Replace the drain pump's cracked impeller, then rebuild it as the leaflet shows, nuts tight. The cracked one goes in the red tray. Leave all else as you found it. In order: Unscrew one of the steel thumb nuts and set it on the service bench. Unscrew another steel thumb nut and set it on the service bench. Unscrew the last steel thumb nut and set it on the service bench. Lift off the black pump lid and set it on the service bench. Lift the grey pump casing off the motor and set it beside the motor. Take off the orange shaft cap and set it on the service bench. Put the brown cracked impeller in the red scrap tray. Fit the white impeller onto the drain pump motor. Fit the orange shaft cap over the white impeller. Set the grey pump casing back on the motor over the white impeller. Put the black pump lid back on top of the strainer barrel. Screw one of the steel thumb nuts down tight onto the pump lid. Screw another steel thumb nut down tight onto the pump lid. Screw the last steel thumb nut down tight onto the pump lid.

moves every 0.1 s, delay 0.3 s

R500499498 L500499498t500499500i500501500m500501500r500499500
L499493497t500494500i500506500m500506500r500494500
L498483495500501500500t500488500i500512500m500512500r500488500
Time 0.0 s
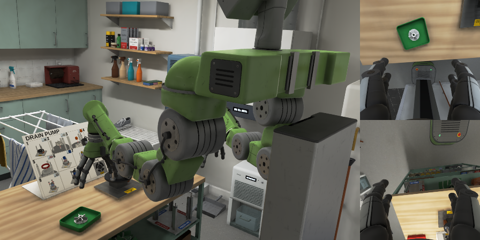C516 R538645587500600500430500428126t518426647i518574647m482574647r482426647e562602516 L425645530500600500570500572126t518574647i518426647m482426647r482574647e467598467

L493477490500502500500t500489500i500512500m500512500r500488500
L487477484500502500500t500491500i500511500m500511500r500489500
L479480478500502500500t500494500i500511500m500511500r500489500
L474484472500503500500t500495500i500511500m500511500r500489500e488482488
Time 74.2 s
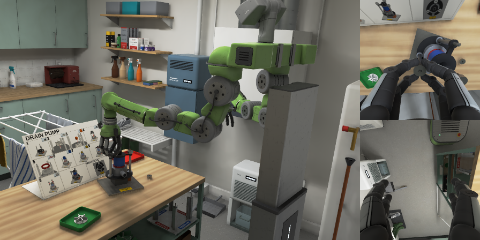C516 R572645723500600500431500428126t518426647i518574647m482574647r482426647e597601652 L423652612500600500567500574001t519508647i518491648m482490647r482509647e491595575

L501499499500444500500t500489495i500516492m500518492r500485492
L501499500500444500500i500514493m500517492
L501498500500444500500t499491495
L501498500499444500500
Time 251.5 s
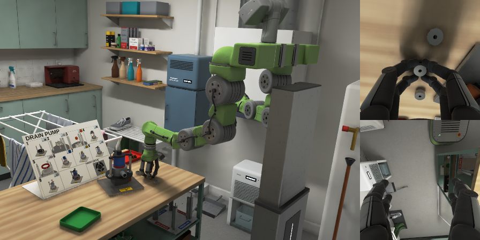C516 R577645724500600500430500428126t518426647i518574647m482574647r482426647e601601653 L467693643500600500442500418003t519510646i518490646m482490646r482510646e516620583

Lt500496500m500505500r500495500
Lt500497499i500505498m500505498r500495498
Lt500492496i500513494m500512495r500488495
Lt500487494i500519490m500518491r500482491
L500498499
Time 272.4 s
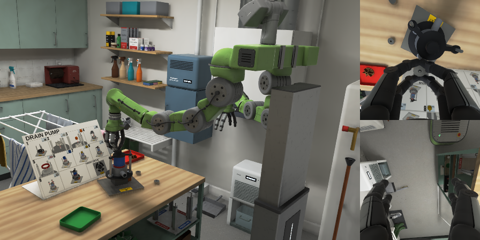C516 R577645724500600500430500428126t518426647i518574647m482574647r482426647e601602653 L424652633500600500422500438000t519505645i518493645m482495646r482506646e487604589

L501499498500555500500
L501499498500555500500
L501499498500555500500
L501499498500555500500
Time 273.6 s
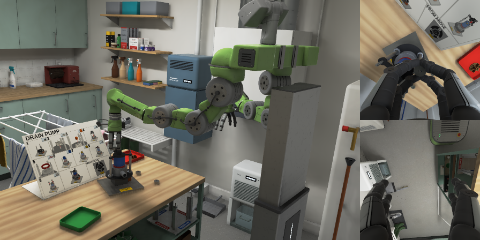C516 R577645724500600500430500428126t518426647i518574647m482574647r482426647e601602653 L424652633500600500524500597000t519505645i518493645m482495646r482506646e488595589

L501499498500552500500
L501499498500533500500
hold
hold
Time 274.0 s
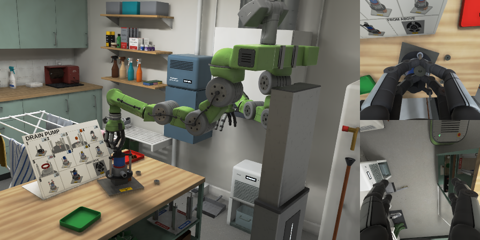C516 R577645724500600500430500428126t518426647i518574647m482574647r482426647e601602653 L424652633500600500582500558000t519505645i518493645m482495646r482506646e488592589

hold
L501498498500500500500t500493497i500512495m500512494r500486494
L501498498500497500500t500500499i500504498m500503497r500495497
L501498498501479500500t500507501i500495501m500493500r500505500
L501498498501459500500t499510501i500492501m500490500r500508500
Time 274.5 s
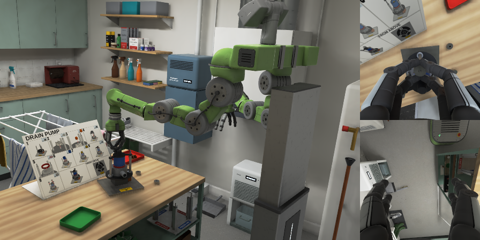C516 R577645724500600500430500428126t518426647i518574647m482574647r482426647e601602653 L424652633500600500591500541000t519505645i518493645m482495646r482506646e488591589

L501498498500449500500i500491501m500492501r500508501
L501499499500448500500t500505501i500492501r500506501
L501499499500448500500t500501501i500497501
L501500499500448500500i500500501r500501500
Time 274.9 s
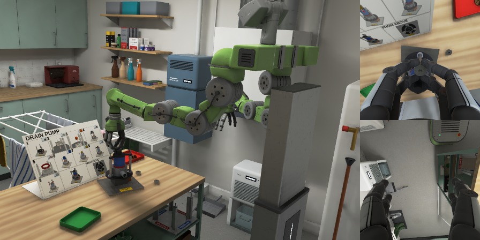C516 R577645724500600500430500428126t518426647i518574647m482574647r482426647e601602653 L424652633500600500568500573008t518513646i518488646m482488646r482511646e488594589

L501499499500448500500i500501500
L501499499500448500500
L501499499500448500500
L501500499500448500500
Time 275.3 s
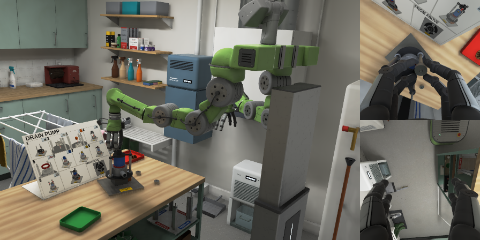C516 R577645724500600500430500428126t518426647i518574647m482574647r482426647e601602653 L424652633500600500487500599015t518515647i518484647m482486646r482515646e488597589

L501499499500448500500
L501499499500448500500
L501499499500448500500
L501499499500448500500
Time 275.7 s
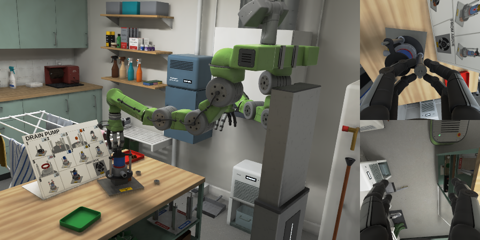C516 R577645724500600500430500428126t518426647i518574647m482574647r482426647e601602653 L424652633500600500428500569014t518515647i518485647m482485646r482515646e487601589

L501499499500448500500
L501499499500448500500
L501499499500448500500
L501500499500448500500
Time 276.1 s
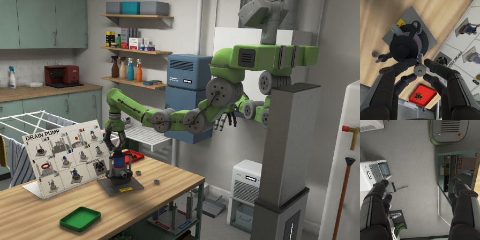C516 R577645724500600500430500428126t518426647i518574647m482574647r482426647e601602653 L424652633500600500401500488014t518515647i518485647m482485646r482515646e487603589

L501500499500448500500
L501499499500448500500
L501499499500448500500
L501499499501448500500
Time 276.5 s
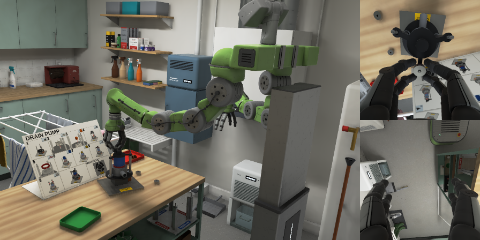C516 R577645724500600500430500428126t518426647i518574647m482574647r482426647e601602653 L424652633500600500430500428014t518515647i518485647m482485646r482515646e487605590

L501499498501448500500
L501499498500448500500
L501499499500448500500
L501499499500448500500
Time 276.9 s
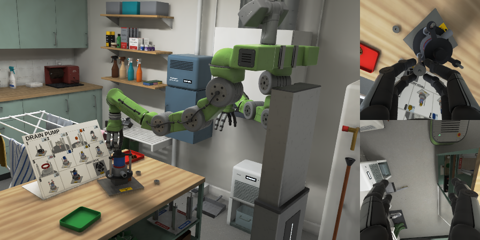C516 R577645724500600500430500428126t518426647i518574647m482574647r482426647e601602653 L424652633500600500511500401014t518515647i518485647m482485646r482515646e486607590

L501500498500448500500
L501499499500447500500
L501499499500448500500
L501499499500452500500
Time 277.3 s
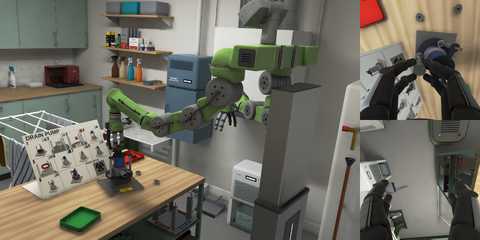C516 R577645724500600500430500428126t518426647i518574647m482574647r482426647e601602653 L424652633500600500578500437014t518515647i518485647m482485646r482515646e486608590

L501499499501470500500
L501499499501489500500
L502500498500498500500
hold
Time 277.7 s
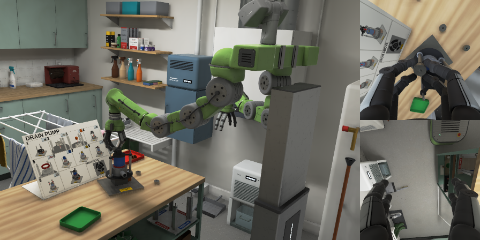C516 R577645724500600500430500428126t518426647i518574647m482574647r482426647e601602653 L424652633500600500600500494014t518515647i518485647m482485646r482515646e486608590

L501499499
Lt500496499i500503500m500502500r500498500
L501499499500501500500t500494499i500505500m500504500r500496500
Lt500494500i500505500m500504500r500496500
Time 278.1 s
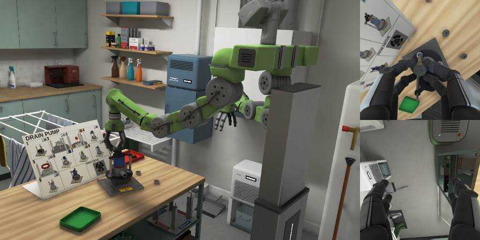C516 R577645724500600500430500428126t518426647i518574647m482574647r482426647e601602653 L424652633500600500600500499014t518515647i518485647m482485646r482515646e486609590

L501499499500502501500t500495500i500505500m500504500r500495500
Lt500501500i500501500m500504500r500495500
L501499498500502500500m500504500r500495500
L501499498500505500500m500505500r500495500
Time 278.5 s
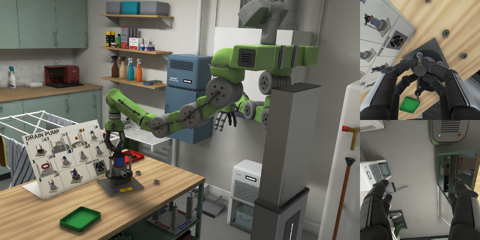C516 R577645724500600500430500428126t518426647i518574647m482574647r482426647e601602653 L424652633500600500600500497005t518509647i518489647m482489646r482511646e486609590

L501499498500524500500t500499500i500502499m500502500r500498500
L501499498500544500500t500495498i500507497m500504497r500495497
L501499499500553500500t500491497i500512495m500509495r500490495
L501499498500555500500t500492497i500513495m500511495r500489495
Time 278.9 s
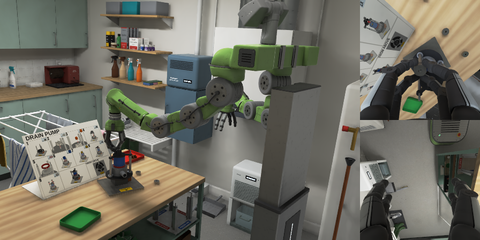C516 R577645724500600500430500428126t518426647i518574647m482574647r482426647e601602653 L424652633500600500598500481006t518511647i518489647m482493647r482507647e486609590

L501498498500556500500t500492497i500512495m500512495r500488494
L501498498500556500500t500493496i500513494m500513494r500486493
L501499498500555500500t500492496i500515493m500514493r500485492
L501499498500555500500
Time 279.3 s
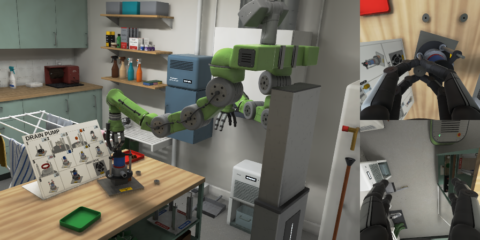C516 R577645724500600500430500428126t518426647i518574647m482574647r482426647e601602653 L424653633500600500554500416000t519506645i518493646m482494646r482506646e486608590

L501498498500555500500m500515493r500485492
L501498498500556500500
L501498498500556500500
L501498498500555500500
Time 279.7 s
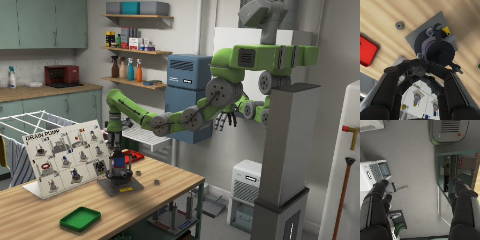C516 R577645724500600500430500428126t518426647i518574647m482574647r482426647e601602653 L424653633500600500464500407000t519505645i518493645m482495645r482506646e487606590

L501499498500555500500
L501499498500555500500m500514493
L501498498500555500500
L501498498500556500500
